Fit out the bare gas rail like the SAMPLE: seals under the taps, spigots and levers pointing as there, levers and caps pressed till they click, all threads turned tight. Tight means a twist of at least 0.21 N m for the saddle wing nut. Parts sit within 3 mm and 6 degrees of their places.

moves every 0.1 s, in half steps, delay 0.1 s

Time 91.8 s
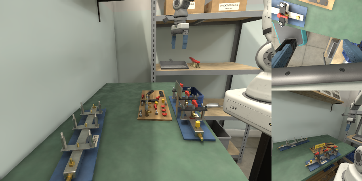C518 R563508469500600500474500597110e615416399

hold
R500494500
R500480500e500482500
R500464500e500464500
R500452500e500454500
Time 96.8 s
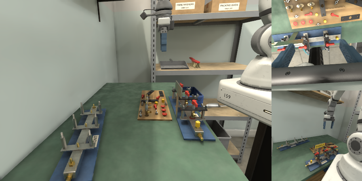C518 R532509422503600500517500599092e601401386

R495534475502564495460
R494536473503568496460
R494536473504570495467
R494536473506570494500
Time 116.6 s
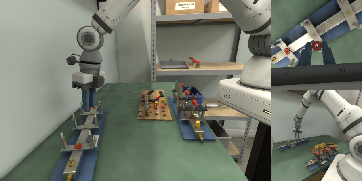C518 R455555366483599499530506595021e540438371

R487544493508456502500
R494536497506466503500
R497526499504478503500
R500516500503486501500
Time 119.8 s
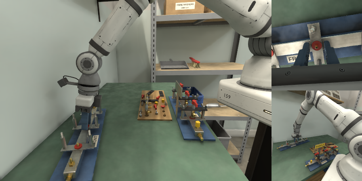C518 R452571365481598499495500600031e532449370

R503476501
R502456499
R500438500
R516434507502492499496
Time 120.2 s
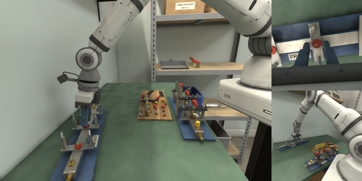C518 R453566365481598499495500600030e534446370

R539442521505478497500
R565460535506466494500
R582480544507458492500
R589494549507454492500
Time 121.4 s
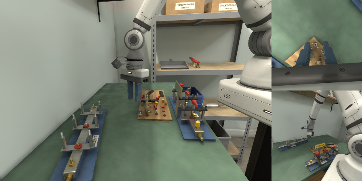C518 R499555389496600500422497562026e556421383

R546512525502474495500
R532512516501482497500
R520512512501488497500
R512510505501492497500
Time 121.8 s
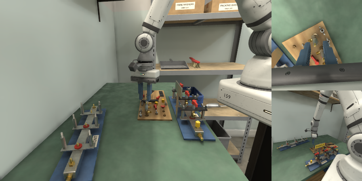C518 R509558395499600500411499545026e558420386

R505506502
hold
hold
hold
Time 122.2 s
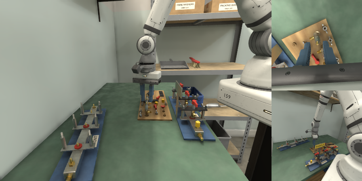C518 R511560395500600500409500542026e557420387

R498510501
R498522501
R498530501
R499532498
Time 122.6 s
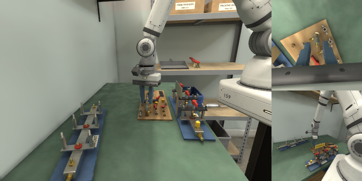C518 R510563395500600500409500542026e556422387

R500528500
R500520500
R500512500
R500506500
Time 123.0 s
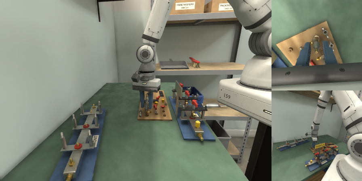C518 R510568395500600500409500542026e551426388

R500502500
hold
R500500500500500500474
hold
hold
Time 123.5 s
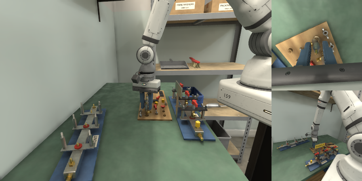C518 R510569395500600500409500542020e551426388

hold
hold
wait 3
R500484500
R499466498500502500500
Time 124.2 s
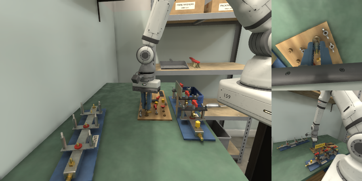C518 R510569395500600500409500542012e551426388

R487452484500512500500
R471448468500526500500
R453448448500536500500
R441450435500542500500
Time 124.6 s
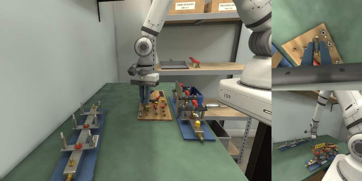C518 R507560392500600500414500550012e556422385

R433454430500546500500
R432460428498546501500
R431464426498546501500
R431468426500544500500
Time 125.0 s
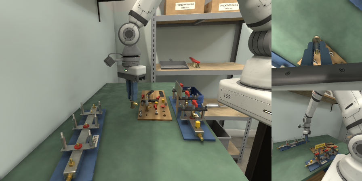C518 R494550378500600500434500575012e556421377

R429472425500544500500
R428478424498546501500
R428482424499546503500
R428490424501546502500
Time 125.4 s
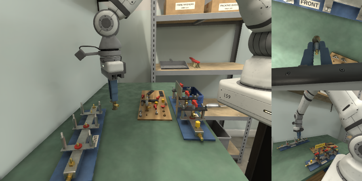C518 R478544361500600500463500593012e550426369

R427502422500546500500
R430514424498544501500
R442528436498540501500
R455540452499534503500
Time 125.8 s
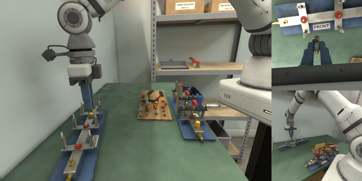C518 R463544345501600501496499600012e541437360

R472544470499526503500
R485542485498520501500
R494530494498514501500
R499522498500510500500
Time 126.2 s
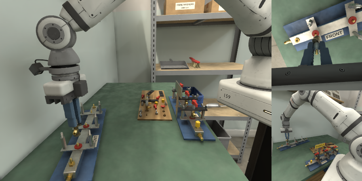C518 R456553338500600500517500599012e535448356

R500510500500506500500
R500504500
R501500502
hold
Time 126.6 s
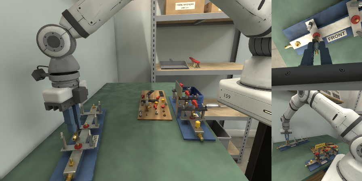C518 R456556337500600500521500598012e534450356

hold
R500500500
R500502500
R502506499
R502506499500502500500
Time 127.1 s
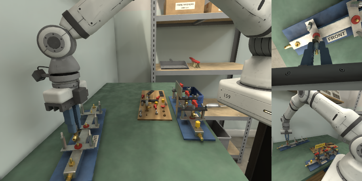C518 R456557337500600500521500598012e534450356

R502506499
R500508500
R500510500
R500510500
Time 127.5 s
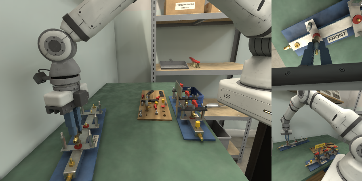C518 R456559337500600500522500597012e533451356

R500508500
R502508499
R500506500
R500504500
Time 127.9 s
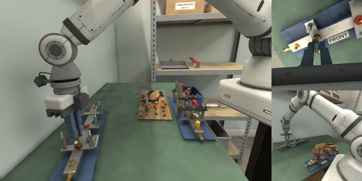C518 R456561337500600500522500597012e533452355

R500502500
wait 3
R501500502500500500512
hold
hold
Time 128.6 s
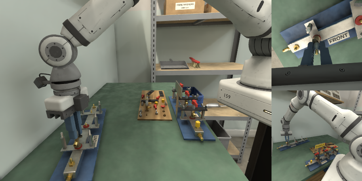C518 R456561337500600500522500598012e533452355

hold
R502500499
hold
R500490500
R500476500
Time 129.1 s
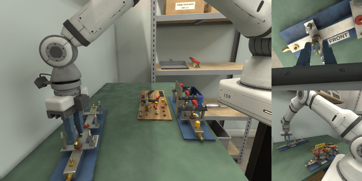C518 R456561337500600500522500597024e533452355

R505458504
R510442510500498500500
R527442528500496500508
R551458554502494499500
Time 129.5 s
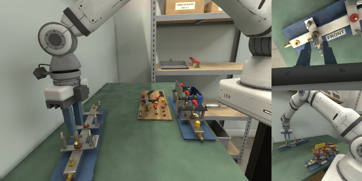C518 R457553338500600500522500598024e535447356

R570476571501492497500
R575486577499492498500
R575492577499492498500
R575496577501492497500
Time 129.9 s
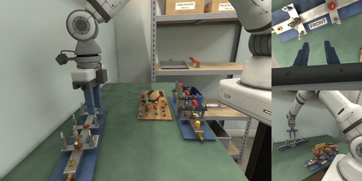C518 R470547352500600500517500599032e544433364

R575498577501492497500
R575500577501492497500
R575502577501492497500
R574504575501492497500
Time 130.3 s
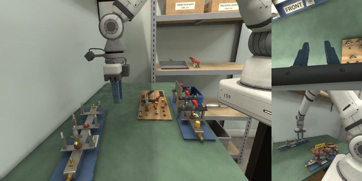C518 R486547368502600500511500599032e553424372

R574506575501492497500
R575508577501492497500
R575510577501492497500
R572510576501492497500
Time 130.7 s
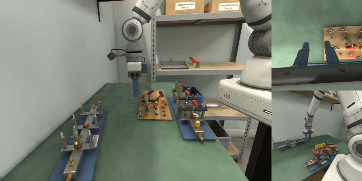C518 R502548384503600500504500600032e560418380

R572510576501492497500
R572512576502492499500
R570514571502492499500
R562514562501494497500
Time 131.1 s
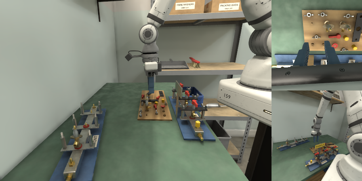C518 R518551401504600500498500600032e566414389

R549514551501494497500
R538514539
R526512527
R517512518500498500500
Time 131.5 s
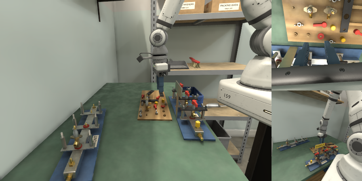C518 R529554412505600500494500600032e569414395

R509510511
R505506504
hold
hold
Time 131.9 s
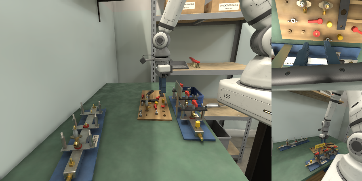C518 R531556415505600500493500600032e569415397

hold
R500508500
R500518500
R500528500
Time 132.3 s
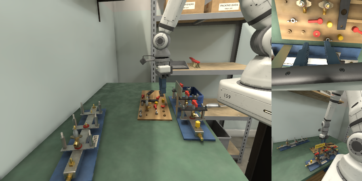C518 R531557414505600500493500600032e568415397

R503534501
R503538501
R504540500
R502540499
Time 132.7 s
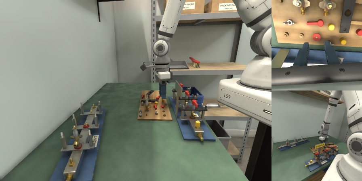C518 R532565415505600500493500600032e563419400

R502540499
R503536501
R503530501
R500520500
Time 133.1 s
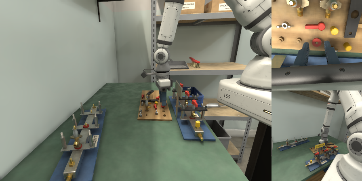C518 R532573415505600500493500600032e556425402

R500514500
R500508500
R501506502
hold
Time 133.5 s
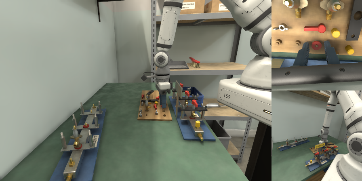C518 R532576415505600500493500600032e554427403

R500500500
R500500500499498498468
hold
R500500500500500500500
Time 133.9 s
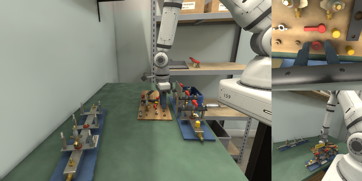C518 R532576415505600500493500600031e554428404

hold
hold
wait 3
R500484500
R500464500
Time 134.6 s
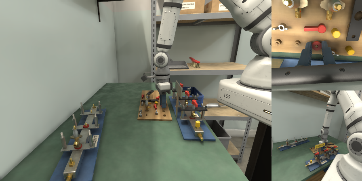C518 R532576415505600500493500600021e554428404

R502440499
R499424498
R478420494
R454428487
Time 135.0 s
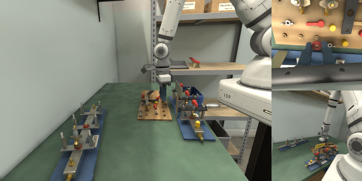C518 R532564415505600500493500600021e562420400

R425448480
R405466473502498499500
R394478470
R391482469500498500500
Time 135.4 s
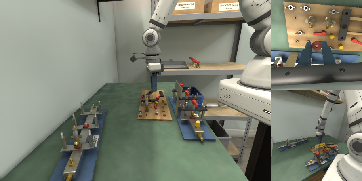C518 R518552411506600501492499600021e564417394

R391486469498498501500
R392488471498498501500
R391492469
R391494469500498500500
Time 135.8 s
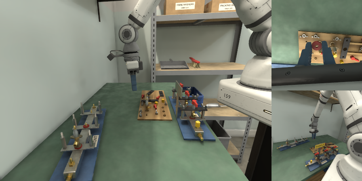C518 R494549404506600501491500600021e555423390

R391500469
R390508472499498503500
R392520471499498503500
R398530472
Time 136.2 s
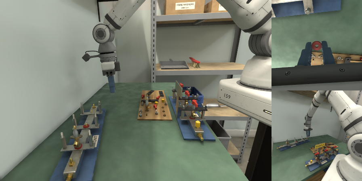C518 R471549398506600501490500599021e542435387

R416540476500498500500
R435548481
R459550488
R476544495
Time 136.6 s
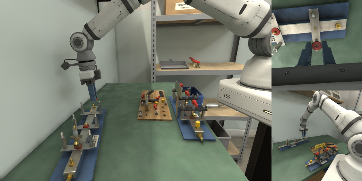C518 R453557393507600501488500599021e530453384

R490534499
R497522499
R500512500501498502500
R501504502
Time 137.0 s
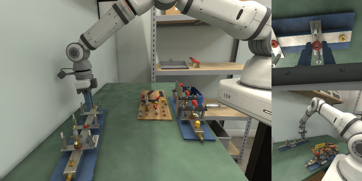C518 R449565392506600501488500599021e527460384

R501502502
hold
hold
R500498500
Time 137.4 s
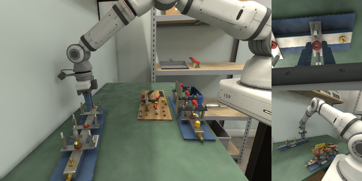C518 R449566392506600501488500599021e526460384

hold
R500502500
R503504501
R503506501
R501506502
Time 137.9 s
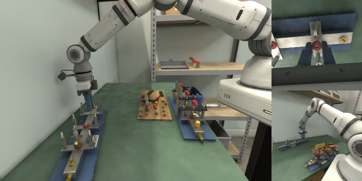C518 R450566392506600501488500599021e526460384

R501508502
R500508500
R502510499
R500510500
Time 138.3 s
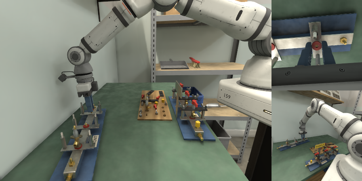C518 R450568392506600501488500599021e526461384

R500510500
R500508500
R500506500
R500504500
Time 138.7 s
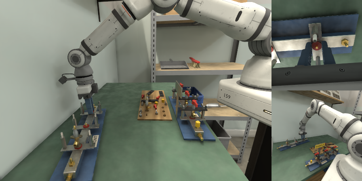C518 R450570392506600501488500599021e526462384

R500504500
hold
hold
R500500500500500500510
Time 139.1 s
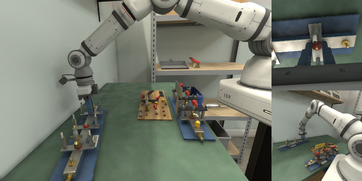C518 R450571392506600501488500599021e525463384

hold
hold
hold
R503498501
R503484501
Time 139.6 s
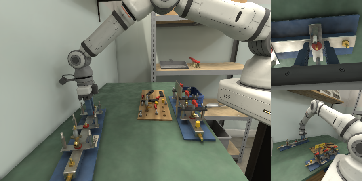C518 R449571392506600501488500599031e525463384

R501468502
R501446502498498501500
R505432502497494499495
R529422507500486500500
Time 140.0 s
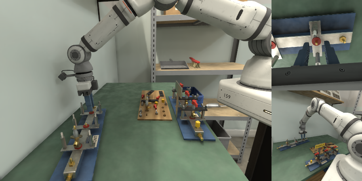C518 R450564392505600501487500599031e527459384

R556428514498478501500
R581446521498474501500
R593470523498474501500
R599488525498474501500
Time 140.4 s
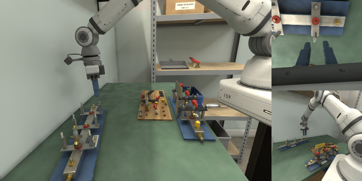C518 R460550395504600500473501596026e536442385

R600498527498474501500
R601506526498474501500
R599512525499474503500
R599518525499474503500
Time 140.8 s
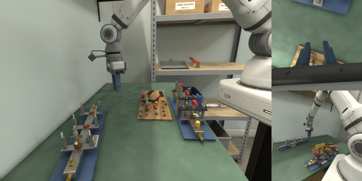C518 R481549400503600500455501589026e549428388

R596522524498474501500
R585524521500476500500
R573524519500480500500
R556522514500486500500
